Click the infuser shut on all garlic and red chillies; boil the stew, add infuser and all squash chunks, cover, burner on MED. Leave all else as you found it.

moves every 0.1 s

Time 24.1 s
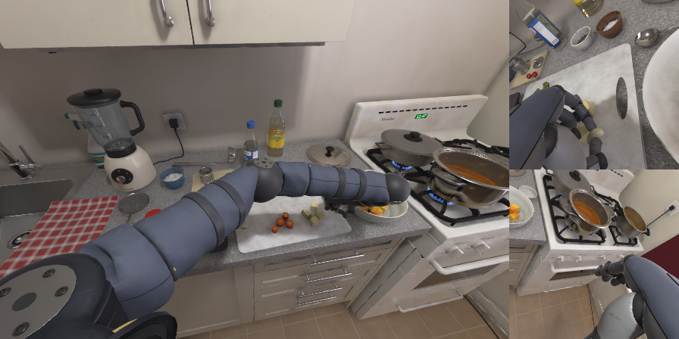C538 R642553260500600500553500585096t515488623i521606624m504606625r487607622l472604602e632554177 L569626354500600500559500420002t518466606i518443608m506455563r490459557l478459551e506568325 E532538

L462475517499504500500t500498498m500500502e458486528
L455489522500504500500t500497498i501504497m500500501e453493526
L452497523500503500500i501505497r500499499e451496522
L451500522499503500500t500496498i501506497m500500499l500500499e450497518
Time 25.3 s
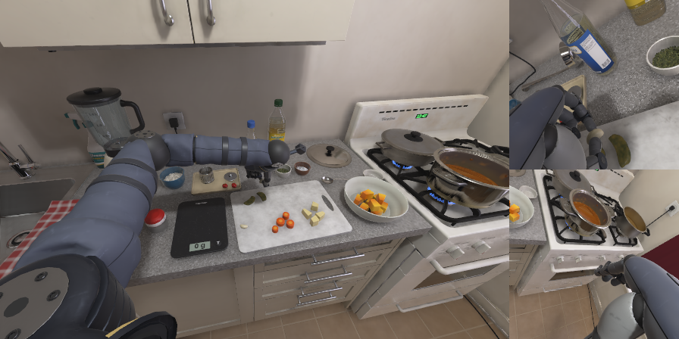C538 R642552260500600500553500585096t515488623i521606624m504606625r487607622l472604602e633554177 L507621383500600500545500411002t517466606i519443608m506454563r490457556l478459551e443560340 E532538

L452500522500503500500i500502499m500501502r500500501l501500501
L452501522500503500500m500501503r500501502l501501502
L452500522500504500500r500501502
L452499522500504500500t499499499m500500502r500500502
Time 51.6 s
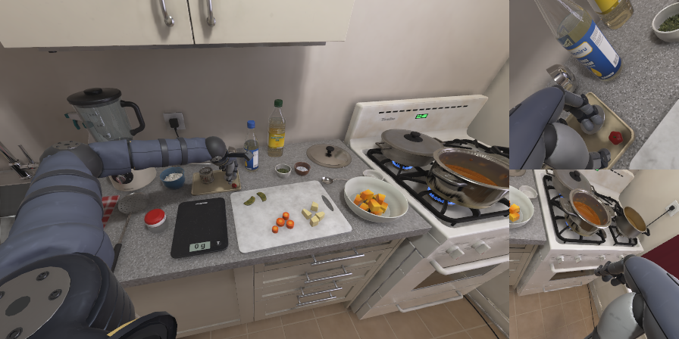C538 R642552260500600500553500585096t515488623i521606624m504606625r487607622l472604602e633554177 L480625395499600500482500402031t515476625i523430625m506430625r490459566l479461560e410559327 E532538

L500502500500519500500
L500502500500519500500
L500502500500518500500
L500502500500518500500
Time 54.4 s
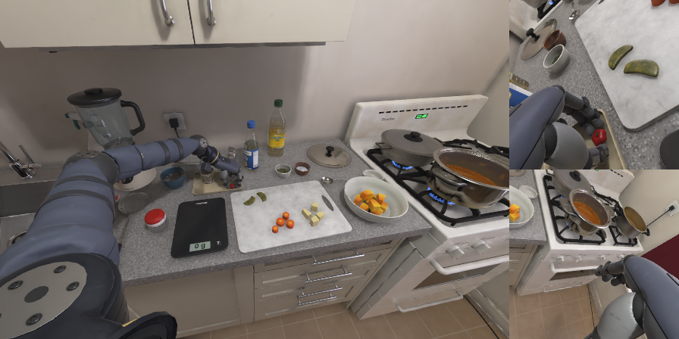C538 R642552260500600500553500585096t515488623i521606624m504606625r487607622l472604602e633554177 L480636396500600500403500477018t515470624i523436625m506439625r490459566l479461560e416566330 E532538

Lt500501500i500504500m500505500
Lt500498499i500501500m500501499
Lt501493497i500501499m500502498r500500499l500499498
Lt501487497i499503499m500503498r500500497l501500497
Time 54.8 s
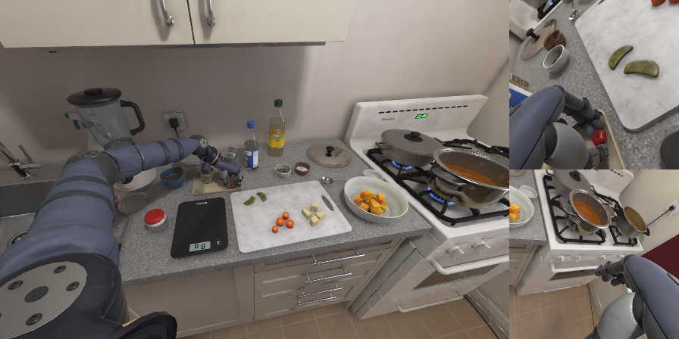C538 R642552260500600500553500585096t515488623i521606624m504606625r487607622l472604602e633554177 L480636396500600500403500477016t515469624i524437625m506440625r490459565l478461559e416566329 E532538

Lt501488497l501500497
Li499504499m500504499r500500497l501499497
Li499505498m500505498r500500497l501500497
Lr500500497l500500498
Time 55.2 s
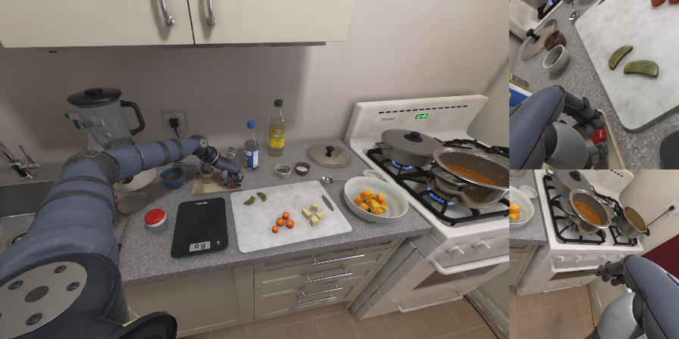C538 R642552260500600500553500585096t515488623i521606624m504606625r487607622l472604602e633554177 L480636396500600500403500477014t515468624i523437625m507440625r490460561l479461555e415566329 E532538

Lr500500497l500500498
L499500500
L500495500r500499497l500499498
L499487500
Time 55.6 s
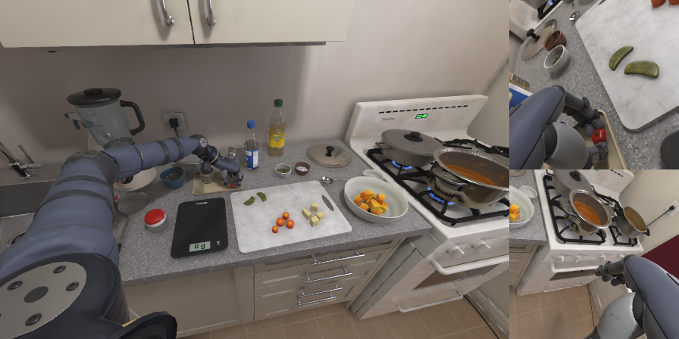C538 R642552260500600500553500585096t515488623i521606624m504606625r487607622l472604602e633554177 L480635396500600500403500477014t515468624i523437625m507440625r490459558l479460553e415566329 E532538

L497472501500499500500e495487499
L493461504500498500500r499499499l500499499e492483496
L484461507500498500500
L474469511500498500500
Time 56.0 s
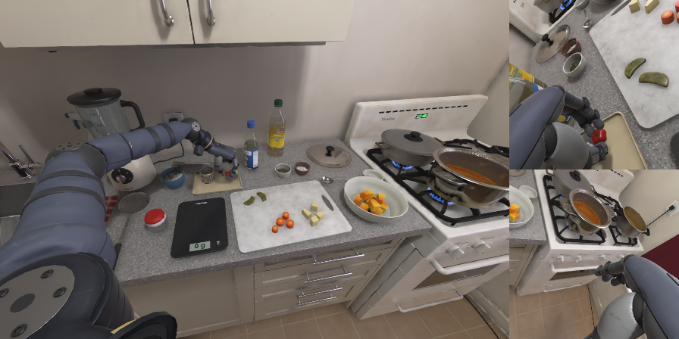C538 R642552260500600500553500585096t515488623i521606624m504606625r487607622l472604602e633554177 L475619398500600500403500474014t515468624i523437625m507440625r490458557l478459552e412560328 E532538

L466481516500497500500r500499499l500499499
L460493519500497500500
L461501518500498500500
L466506516500498500500
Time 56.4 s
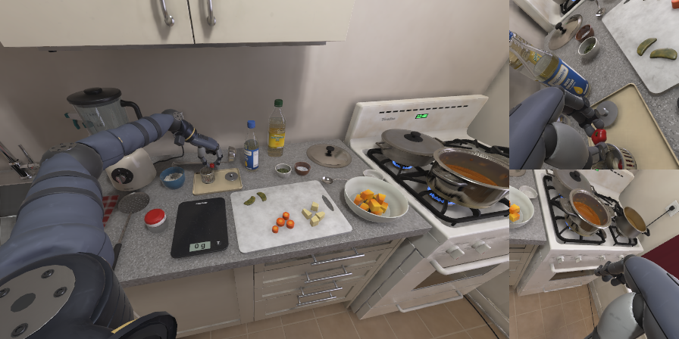C538 R642552260500600500553500585096t515488623i521606624m504606625r487607622l472604602e633554177 L459617406500600500404500470014t515468624i523437625m507440625r490457556l478458551e411560327 E532538

L476513511500498501500
L486517506
L494512503500499500500
hold
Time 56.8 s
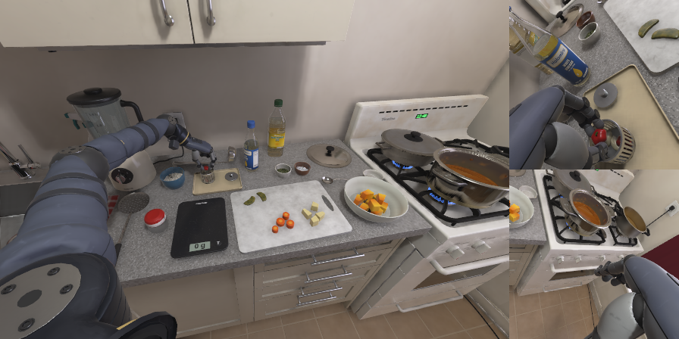C539 R642552260500600500553500585096t515488623i521606624m504606625r487607622l472604602e633554177 L453622408500600500405500468014t515468624i523437625m507440625r490457556l478458551e413562328 E532538

hold
hold
hold
L500502499
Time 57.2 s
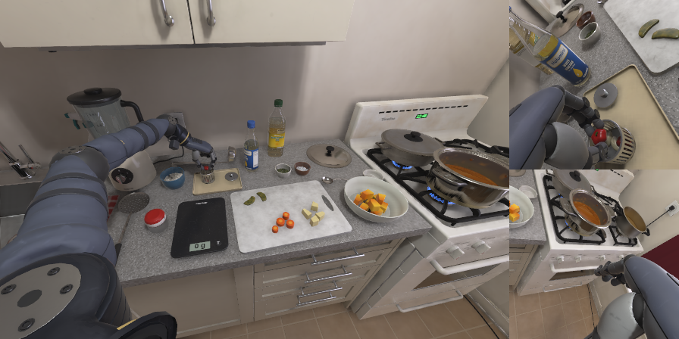C538 R642552260500600500553500585096t515488623i521606624m504606625r487607622l472604602e633554177 L453622408500600500405500469014t515468624i523437625m507440625r490457556l478458551e413562328 E532538

L500504499t501493498i500504499m499504498
Lt500498500i500501500m500501500
Lt500501500i500499500m500499500
Lt500502500i500498500m501498500
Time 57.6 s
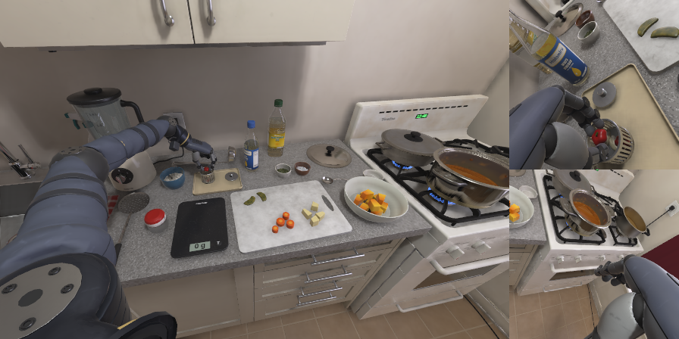C538 R642552260500600500553500585096t515488623i521606624m504606625r487607622l472604602e633554177 L453623408500600500405500469017t515470624i524436625m506439625r490457556l478458551e413563328 E532538

Lt500503500i500496500m500497500
Lt500504500i500496500m500496500
Lm500494500r500501501l500501501
Li500499500m500495500r500503503
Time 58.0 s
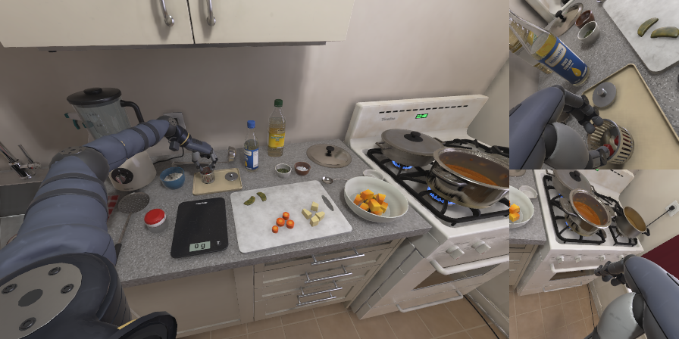C538 R642552260500600500553500585096t515488623i521606624m504606625r487607622l472604602e633554177 L453623408500600500405500469026t515474624i524432625m507434625r490458557l478458551e413563328 E532538

Lt500501500r500502506l500501504
Lt500501500i500499500l501503505
L502498500t500502500m500499500r500500503l501502505
L513487503r500500502l501501504e505492504
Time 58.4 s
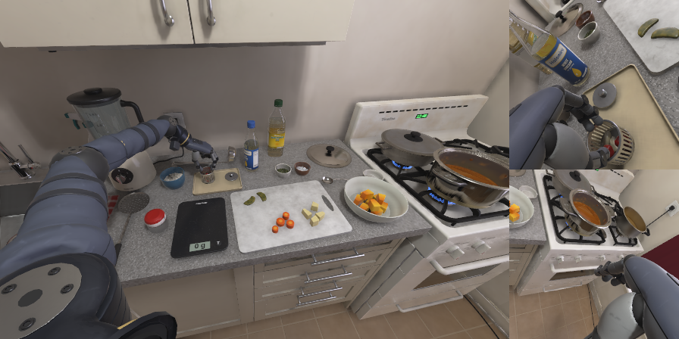C538 R642552260500600500553500585096t515488623i521606624m504606625r487607622l472604602e633554177 L454622408500600500405500468029t515475624i524431625m507431625r490460562l478461557e413563328 E532538

L525477506r500500502
L536481509r500500502
L542494510r500500502l500500501
L541508511r500500502l500500501
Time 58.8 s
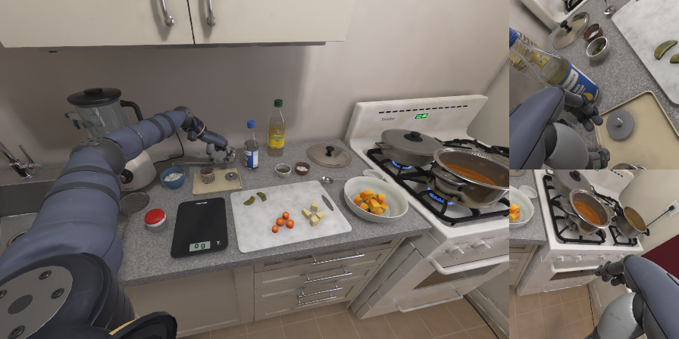C538 R642552260500600500553500585096t515488623i521606624m504606625r487607622l472604602e633554177 L470616412500600500405500469030t514476624i524431625m507431625r490460565l479461559e420560333 E532538

L534516509
L519512505
hold
hold
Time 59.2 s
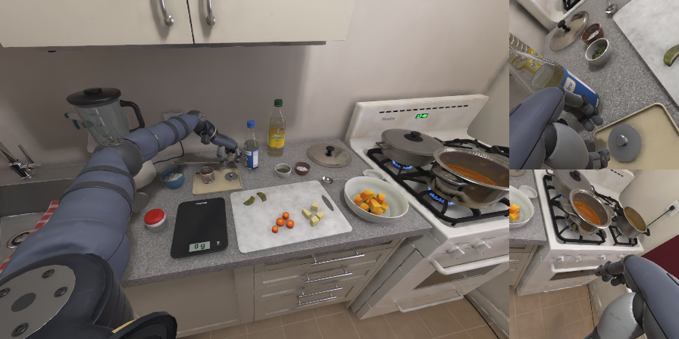C538 R642552260500600500553500585096t515488623i521606624m504606625r487607622l472604602e633554177 L477621414500600500405500469030t514476624i524431625m507431625r490460566l478461559e428562336 E532538

L499499499
hold
hold
L501513496
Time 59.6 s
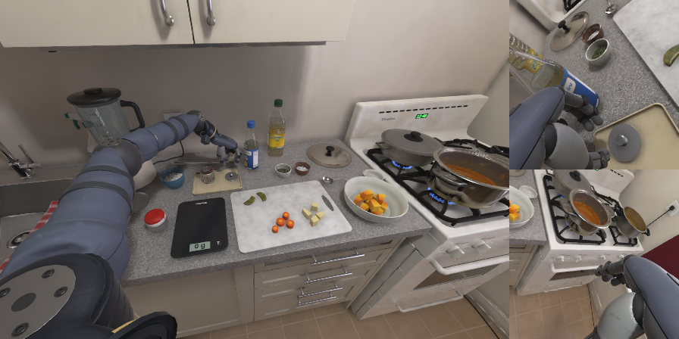C538 R642552260500600500553500585096t515488623i521606624m504606625r487607622l472604602e633554177 L477621414500600500405500468030t514476624i524431625m507431625r490460566l478461559e427562336 E532538

L501524491
L500523492
L500517497
L500515499
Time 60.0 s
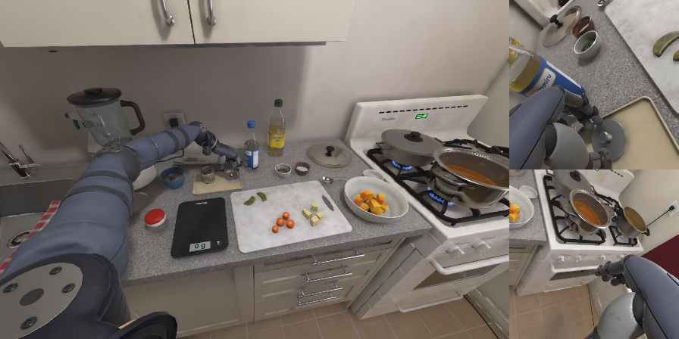C538 R642552260500600500553500585096t515488623i521606624m504606625r487607622l472604602e633554177 L478631411500600500405500468030t514476624i524431625m507431625r490460566l478461559e426566335 E532538

L501515499
L501509500
hold
hold
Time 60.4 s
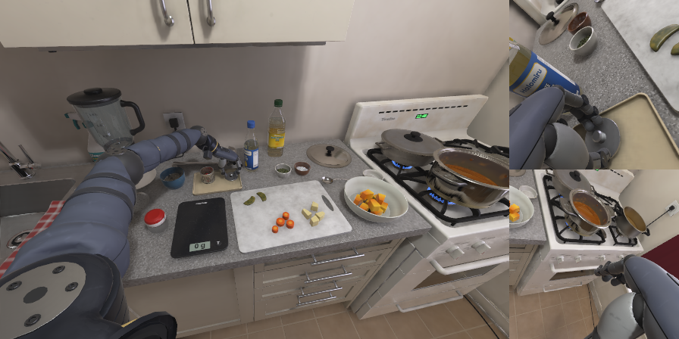C538 R642552260500600500553500585096t515488623i521606624m504606625r487607622l472604602e633554177 L478634411500600500405500469030t515476624i524431625m507431625r490460566l478461559e427568335 E532538

Lt500497500i500503500m500504500
Lt500496500
Li500504500m500505500
Lt500496500i500504500m500505500
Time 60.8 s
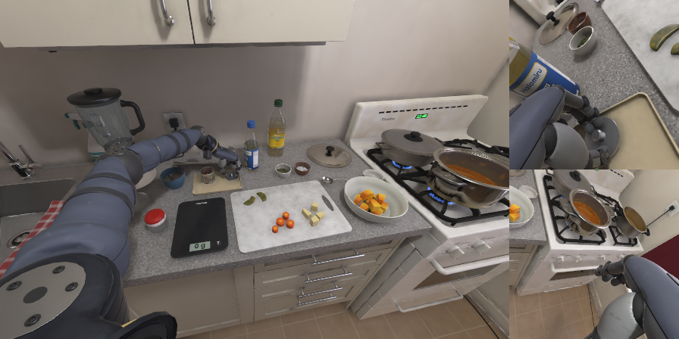C538 R642552260500600500553500585096t515488623i521606624m504606625r487607622l472604602e633554177 L478634411500600500405500469022t515473624i524435625m507436625r490460566l478461559e427568335 E532538

Lt500496500m500505500
Lt500496500i500504500m500505500
Lt500496500i500504500m499500500
Lt500496500i500504500
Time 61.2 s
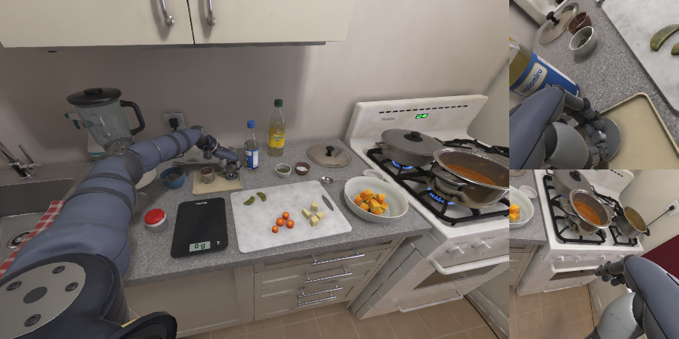C538 R642552260500600500553500585096t515488623i521606624m504606625r487607622l472604602e633554177 L478634411500600500405500469015t515469624i524440625m506439625r490460566l478461559e427568335 E532538

Lt500496500i500504500m500498500
Lt500495500i500499500
Lt500495500
Lt500494500
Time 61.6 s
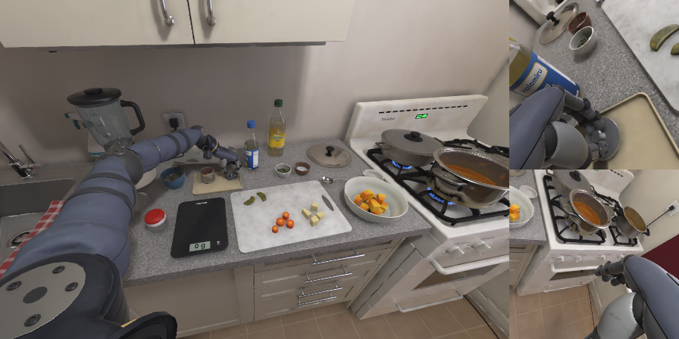C538 R642552260500600500553500585096t515488623i521606624m504606625r487607622l472604602e633554177 L478633411500600500405500468013t515465625i524439625m506437626r490460566l478461559e427568335 E532538

Lt500494500
Lt500493499
Lt500496499m500502500
Lt501491497i499505499m500505498r500500499l500500499
Lt502484494i499508497m499509496r500500497l501500497
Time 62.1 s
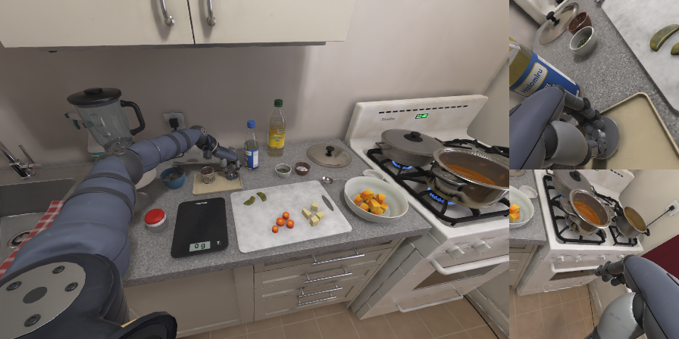C538 R642552260500600500553500585096t515488623i521606624m504606625r487607622l472604602e633554177 L478633411500600500405500468010t515462625i524438625m506437626r490460566l478461559e427568335 E532538

Lt502480492i498510497m499510496
Lr500500497l501499497
Lm500510496r500500497l501499497
hold
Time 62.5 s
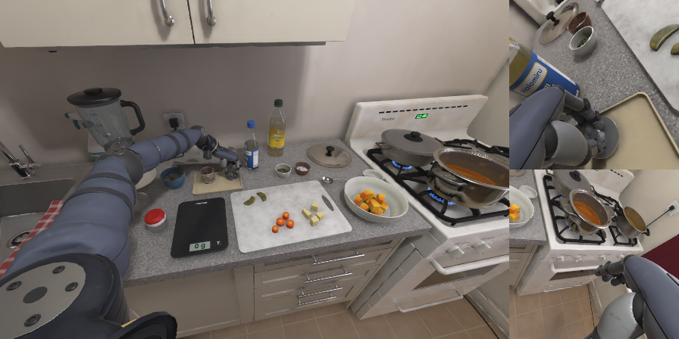C538 R642552260500600500553500585096t515488623i521606624m504606625r487607622l472604602e633554177 L478634411500600500405500469007t515461624i524440625m506438625r490460562l479460555e427568335 E532538

Lt501485494i499507497m500509496r500500497l500500498
Lt501488495i499506498m500508497l500500498
L500500500r500499497l500500498
L499497500l500499498e500495502
L499494500t501487496
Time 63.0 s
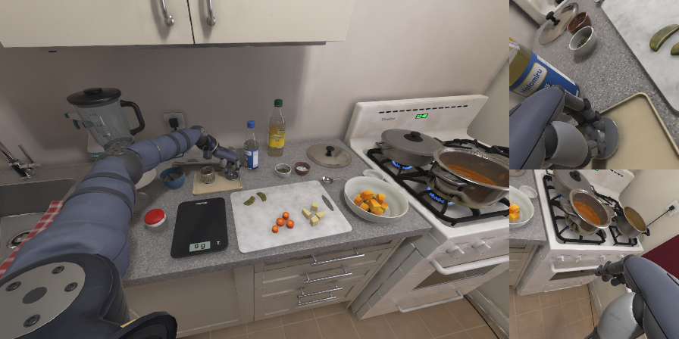C538 R642552260500600500553500585096t515488623i521606624m504606625r487607622l472604602e633554177 L477633411500600500405500469007t515461624i524440625m506438625r490459558l479460552e427567335 E532538

L500493500r500499499
L499490499
L495475499
L489461499m500507497r499499499l500499499
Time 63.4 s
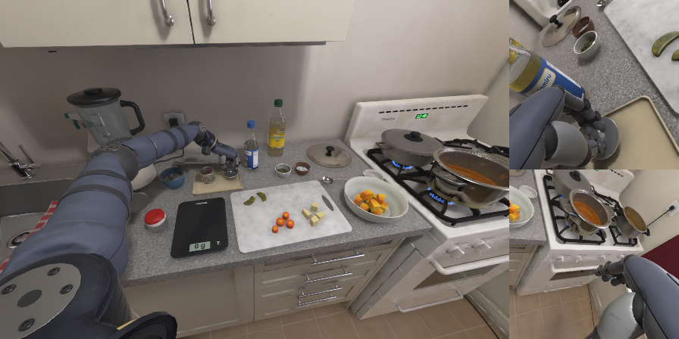C539 R642552260500600500553500585096t515488623i521606624m504606625r487607622l472604602e633554177 L477627411500600500405500469007t515461625i524440625m506438625r490459557l479459551e425564334 E532538

L477461497
L465471495
L457486495
L456500495
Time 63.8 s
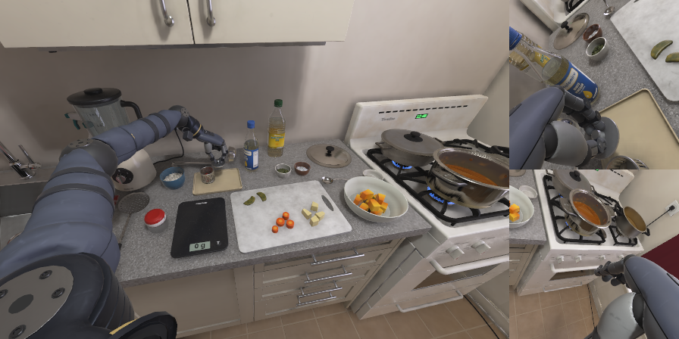C538 R642552260500600500553500585096t515488623i521606624m504606625r487607622l472604602e633554177 L463614410500600501405500468007t515461625i524440625m506438625r490458556l478458551e416560330 E532538

L466510496499500500500
L480513498
L492509499
hold
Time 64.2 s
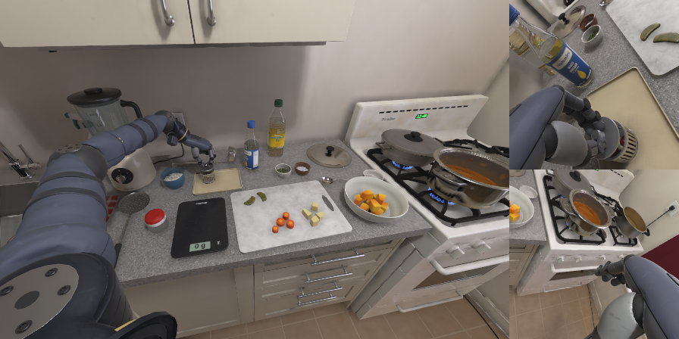C538 R642552260500600500553500585096t515488623i521606624m504606625r487607622l472604602e633554177 L452619408500600500405500468007t515461625i524440625m506438625r490458556l478458551e412561328 E532538

hold
L500500499
hold
L500501500
